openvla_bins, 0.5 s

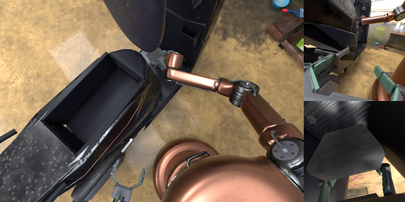R 51 -272 1164, -24 -26 94, -80 60 -4, 99. L -114 351 1016, 28 -87 40, 93 34 9, 138. Camera 1488, -1 -14 -99

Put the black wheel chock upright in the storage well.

130 129 121 127 127 126 157 128 128 128 128 128 128 255
